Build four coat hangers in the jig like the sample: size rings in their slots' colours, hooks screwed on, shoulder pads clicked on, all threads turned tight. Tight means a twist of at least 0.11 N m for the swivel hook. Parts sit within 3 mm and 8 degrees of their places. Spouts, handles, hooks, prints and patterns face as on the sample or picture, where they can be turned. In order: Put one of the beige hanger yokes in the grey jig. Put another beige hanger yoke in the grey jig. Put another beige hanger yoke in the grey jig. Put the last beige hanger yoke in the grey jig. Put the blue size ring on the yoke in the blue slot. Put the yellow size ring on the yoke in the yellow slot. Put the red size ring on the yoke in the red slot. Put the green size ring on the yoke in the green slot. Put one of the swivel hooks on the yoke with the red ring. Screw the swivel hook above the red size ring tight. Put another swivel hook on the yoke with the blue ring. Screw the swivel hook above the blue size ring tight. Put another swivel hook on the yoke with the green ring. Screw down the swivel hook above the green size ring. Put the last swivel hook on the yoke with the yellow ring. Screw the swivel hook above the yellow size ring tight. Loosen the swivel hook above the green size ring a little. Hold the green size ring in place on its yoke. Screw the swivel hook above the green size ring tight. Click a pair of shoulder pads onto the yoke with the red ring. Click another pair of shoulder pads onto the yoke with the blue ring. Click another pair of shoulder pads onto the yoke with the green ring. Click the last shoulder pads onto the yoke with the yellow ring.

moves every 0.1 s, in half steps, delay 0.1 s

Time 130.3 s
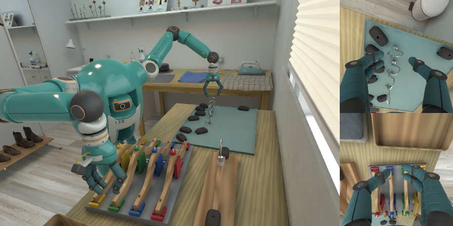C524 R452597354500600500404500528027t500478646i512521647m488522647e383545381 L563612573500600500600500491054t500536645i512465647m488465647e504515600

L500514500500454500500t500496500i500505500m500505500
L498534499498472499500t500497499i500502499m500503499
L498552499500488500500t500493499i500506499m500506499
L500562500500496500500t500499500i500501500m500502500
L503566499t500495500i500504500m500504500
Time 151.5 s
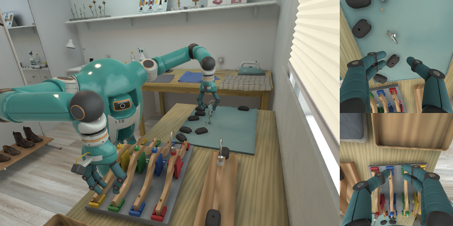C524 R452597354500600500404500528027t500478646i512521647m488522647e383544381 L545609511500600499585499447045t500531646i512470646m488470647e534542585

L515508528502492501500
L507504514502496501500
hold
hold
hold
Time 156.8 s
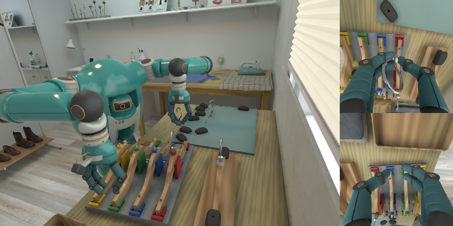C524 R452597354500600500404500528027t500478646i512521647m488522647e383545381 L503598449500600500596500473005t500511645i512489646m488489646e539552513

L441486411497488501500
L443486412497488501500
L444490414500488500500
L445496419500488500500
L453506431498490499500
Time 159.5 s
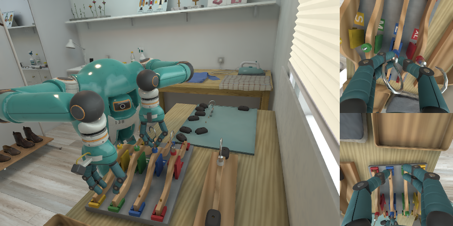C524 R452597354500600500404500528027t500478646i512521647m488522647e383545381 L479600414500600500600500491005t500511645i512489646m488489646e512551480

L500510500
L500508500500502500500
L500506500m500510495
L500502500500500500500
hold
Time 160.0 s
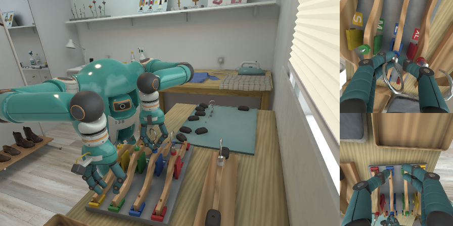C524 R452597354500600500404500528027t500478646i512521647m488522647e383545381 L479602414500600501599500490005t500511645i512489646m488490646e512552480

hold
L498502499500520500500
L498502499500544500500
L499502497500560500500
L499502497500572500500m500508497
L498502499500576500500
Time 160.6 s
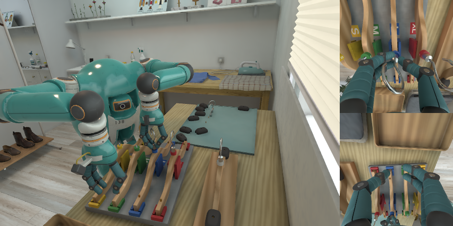C524 R452597354500600500404500528027t500478646i512521647m488522647e383545381 L479602413500600501590500456004t500511645i512489646m488490646e512553479

L498502499500576500500
L498502499501566498500
L498502499501552498500t500492497i500507498m500507498
L498502499500528500500t500497499i500502499m500502499
L500502500500510500500t500501500i500499500m500499500
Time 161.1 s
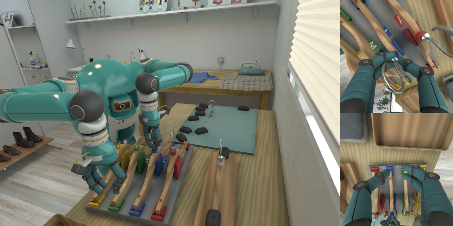C524 R452597354500600500404500528027t500478646i512521647m488522647e383545381 L478602413501600501550500414005t500511645i512489646m488489646e511552479

Lt500502500i500498500m500498500
Lt500503500i500497500m500497500
Lt500504500i500496500m500496500
Lt500505500i500495500m500494500
Lt500504500
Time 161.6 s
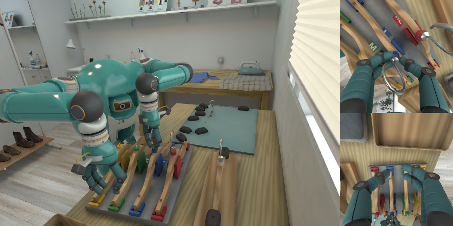C524 R452597354500600500404500528027t500478646i512521647m488522647e383545381 L478603413501600501549500413013t500515645i512485646m488486646e511553479

Li500498500
hold
Lt500501500
hold
L500498500t500505500i500495500m500495500
L500490500t500513500i500487500m500487500
L500482500t500515500i500485500m500485500
L501478503494500498500
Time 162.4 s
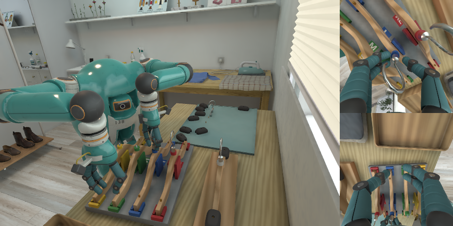C524 R452597354500600500404500528027t500478646i512521647m488522647e383545381 L478602413501600501549500413030t500524645i512477646m488477646e511552479

L500474506489500495500i500494500m500494500
L496472509486500492500
L495472513484500491500
L492472514489500495500
L495474513494500498500
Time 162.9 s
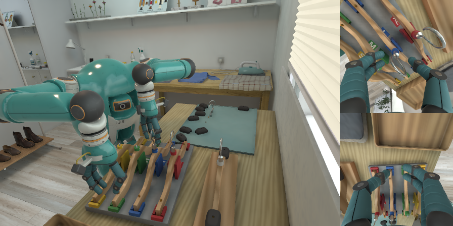C524 R452597354500600500404500528027t500478646i512521647m488522647e383545381 L478595415506599490548489413052t500535645i512466646m488466646e515548482

L494482508
L495488507
hold
hold
hold
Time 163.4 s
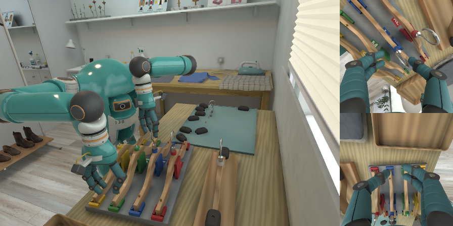C524 R452597354500600500404500528027t500478646i512521647m488522647e383545381 L476590417507599488548486414052t500535645i512466646m488466646e516545483

L492498499
L483496499
L473496502
L469498507
L469500518
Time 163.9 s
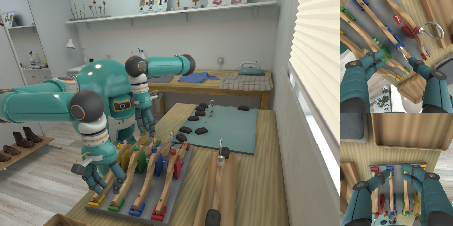C524 R452597354500600500404500528027t500478646i512521647m488522647e383545381 L472590418507599488548486414052t500535645i512466646m488466646e514545482

L476500527
L490500535
L503500536
L518500531t500498500
L528500522
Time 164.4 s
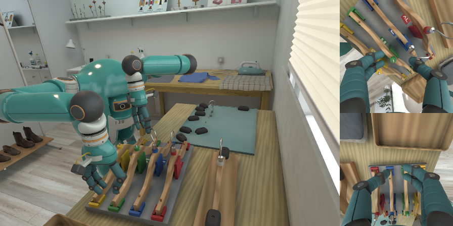C524 R452597354500600500404500528027t500478646i512521647m488522647e383545381 L469590425507599488548486413053t500536645i512466646m488466646e516544484

L536500508
L536500495
L533502483
L524502473
L509500467
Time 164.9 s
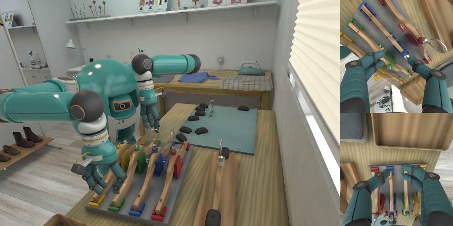C524 R452596354500600500404500528027t500478646i512521647m488522647e383545381 L478590425507599488548486413050t500533645i512466646m488466646e521545488

L495500464
L482500469t500502500
L472500478
L465500490t500503500
L464500503t500502501
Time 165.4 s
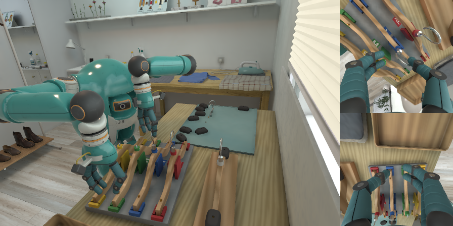C524 R452597354500600500404500528027t500478646i512521647m488522647e383545381 L474590417507599488548486414052t500535645i512466646m488466646e515545483

L470498516
L476498527
L488500534
L501502535
L518500531t500497499
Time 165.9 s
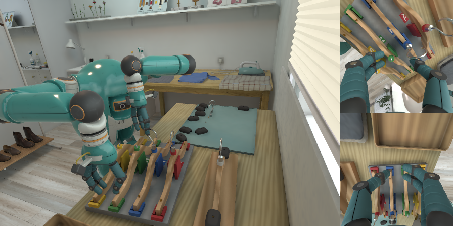C524 R452597354500600500404500528027t500478646i512521647m488522647e383545381 L468590423507599488548486413055t500538646i512466646m488466646e515544483

L529500525t500497499
L535500510t500497499
L536500497
L532500485
L524500473
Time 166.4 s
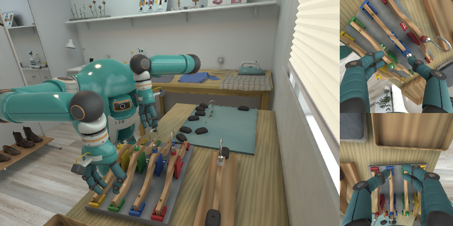C524 R452597354500600500404500528027t500478646i512521647m488522647e383545381 L476590427507599488548486413050t500533645i512466646m488466646e521545488

L512500466
L497500464t500502500
L482500469t500503501
L473500476
L468500489
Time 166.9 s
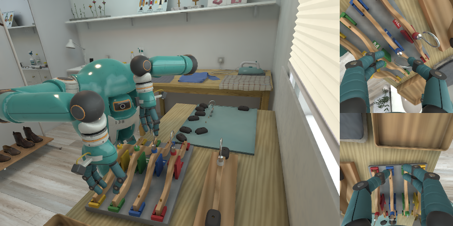C524 R452597354500600500404500528027t500478646i512521647m488522647e383545381 L476590418507599488548486414051t500534645i512466646m488466646e517545484

L465500501
L468500515t500501500
L474500526
L486500533
L501500535t500498499
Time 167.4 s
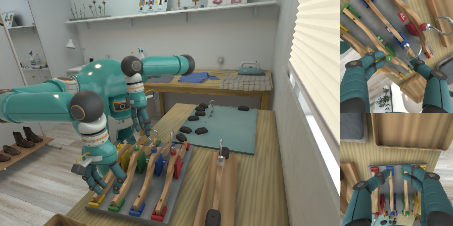C524 R452597354500600500404500528027t500478646i512521647m488522647e383545381 L468590421507599488548486414055t500538646i512466646m488466646e514544482

L515500532t500497499
L527500524
L534500512t500498500
L537500500
L534500486
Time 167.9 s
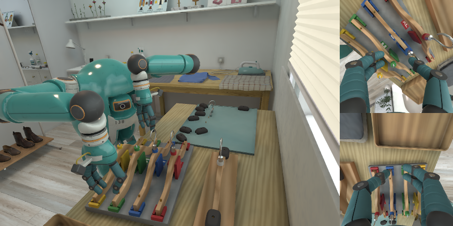C524 R452597354500600500404500528027t500478646i512521647m488522647e383545381 L474590427507599488548486413052t500535645i512466646m488466646e520545487

L526502474
L514504467
L502506464
L488504467
L479502476t500502500
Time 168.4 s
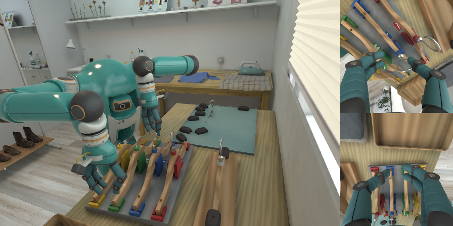C524 R452597354500600500404500528027t500478646i512521647m488522647e383545381 L478591420507599488548486414050t500533645i512466646m488466646e519546486

L475500488
L476500495t500503501
L478500500
L480500502
L480500502499502502500
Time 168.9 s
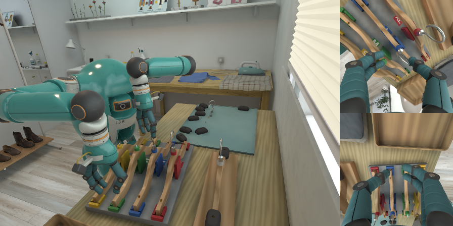C524 R452596354500600500404500528027t500478646i512521647m488522647e383545381 L474591418507599488549486414053t500536646i512466646m488466646e515545483

L482500501
L484500502
Lt500497499
Lt500495499
Lt500494499
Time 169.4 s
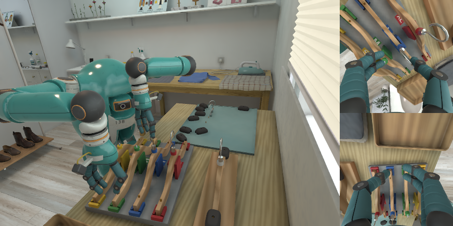C524 R452597354499600500404499528027t500478646i512521647m488522647e383545381 L473591418507599488550486415057t500540646i512466646m488466646e515545482

Lt500493499
Lt500493499
L487498499t500492499
L494500500500502500500t500492499
L500500500500500500500t500492499
L504500502t500492499
L504498500500504500500
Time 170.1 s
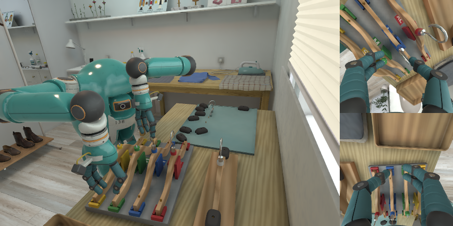C524 R452597354500600500404500528027t500478646i512521647m488522647e383545381 L473591418507599488551486415053t500536645i512466646m488466646e515545483

L509492499
L511488500500504500500
L511480500t500498500
L512476503t500496500i500504500m500504500
L519476512t500496500i500505500
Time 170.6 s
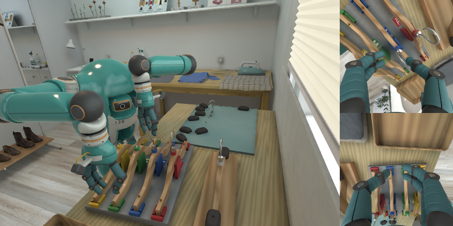C524 R452597354500600500404500528027t500478646i512521647m488522647e382545381 L476588418507599488549486414047t500530645i512466646m488466646e516544484

L528482527502500501500t500497500m500504500
L543492543t500499501i500505500m500504500
L554504557502498501500i500505500m500504500
L563512567504496502500m500504500
L567518575t500498500i500501500m500501500
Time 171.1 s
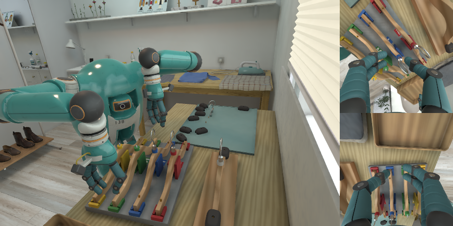C524 R452597354500600500404500528027t500478646i512521647m488522647e383545381 L485585427506599489549487414037t500526645i512473646m488472646e525543492

L568520577504498502500t500493498i500504499m500504499
L567520579t500501500i500501500m500502500
L563520578504498502500t500502500
L562520580504496502500m500500501
L562520580
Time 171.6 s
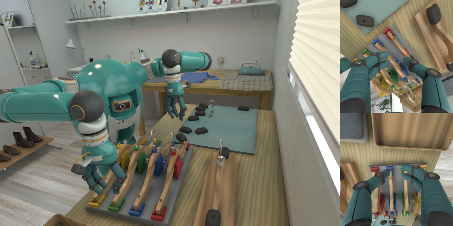C524 R452597354500600500404500528027t500478646i512521647m488522647e383545381 L504590448505599491551490415032t500525645i512476646m488475646e539548515

L560520581504498502500i500499500
L557520582504498502500
L557518582504496502500
L555520583
L554520585504498502500
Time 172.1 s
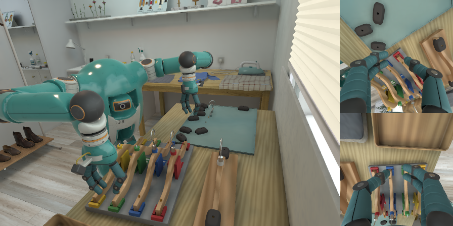C524 R452597354500600500404500528027t500478646i512521647m488522647e383545381 L520596471504600494554493416034t500526645i512475646m488475647e545550543

L553520587504498502500
L550520588504498502500e477478603
L548520589504498502500
L547520591
L546520593502498501500
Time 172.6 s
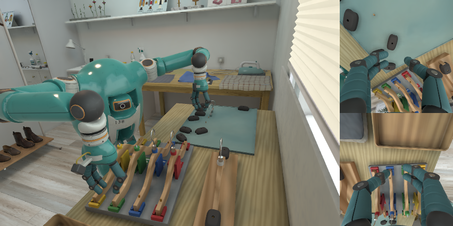C524 R452596354500600500404500528027t500478646i512521647m488522647e383544381 L534601495502600496556495417034t500526645i512475646m488475647e540546571

L546518593504496502500
L544520594
L543520595504498502500
L540518597504498502500
L537520593
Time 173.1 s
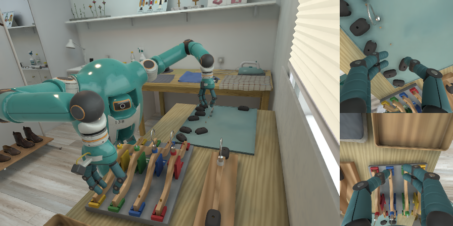C524 R452597354500600500404500528027t500478646i512521647m488522647e383545381 L546607520501600498558498419034t500526645i512475646m488475647e526536592

L533518583502498501500
L526514569e468480519
L517508548502498501500e481492514
L512504529
L507502514
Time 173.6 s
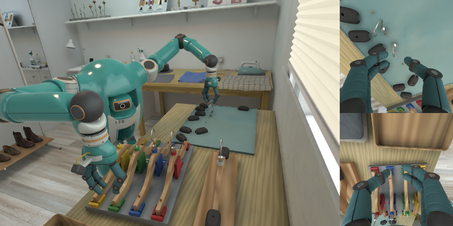C524 R452596354500600500404500528027t500478646i512521647m488522647e383544381 L554611541500600499560500420034t500526645i512475646m488475647e516528600

hold
hold
hold
hold
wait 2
L498506499502492501500t500496500i500504500m500505500
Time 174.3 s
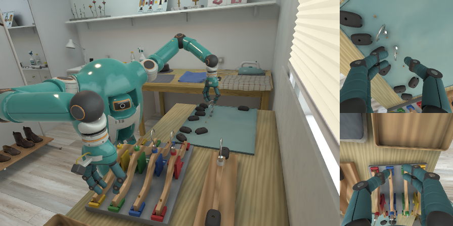C524 R452597354500600500404500528027t500478646i512521647m488522647e383544381 L555611543500600500560500420034t500526645i512475646m488475647e515528600

L498516499502486501500
L498532499500484500500t500496500i500504500
L497546501501484498500m500503499
L497560501501490498500i500502500m500501500
L500566500t500496499i500503499m500504499
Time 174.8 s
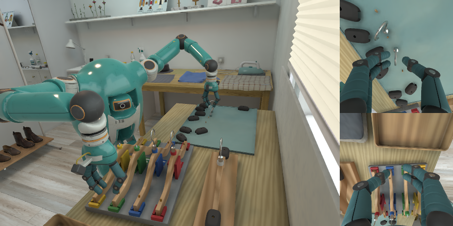C524 R452597354500600500404500528027t500478646i512521647m488522647e383544381 L554619543500600501569501428025t500521645i512479646m488480646e517529599

L500562500t500501500i500499500m500499500
L500554500t500497500i500503500m500503500
L500536500t500497501i500503501m500504501
L500520500
Lt500496500i500504500m500505500
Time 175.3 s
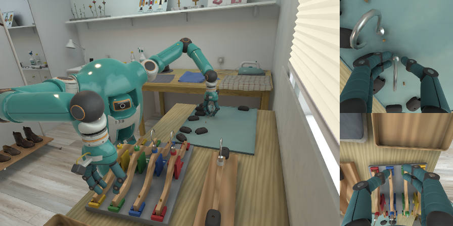C524 R452597354500600500404500528027t500478646i512521647m488522647e383544381 L554633543500600501570501428018t500518645i512482647m488484647e523534596

Lt500495500i500505500m500506500
Lt500495500i500505500m500506500
Lt500495500i500505500m500505500
Lt500501500i500503500
Lt500495498i500504498m500504498
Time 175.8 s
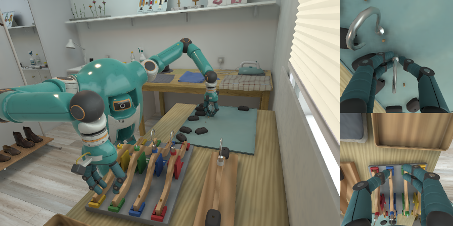C524 R452597354500600500404500528027t500478646i512521647m488522647e383544381 L554634543500600501570500428008t500513646i512487647m488490647e523535596

Lt500490495i500507496m500507496
Lt500486494i500509496m500509496
hold
Li500509497
Li500510496
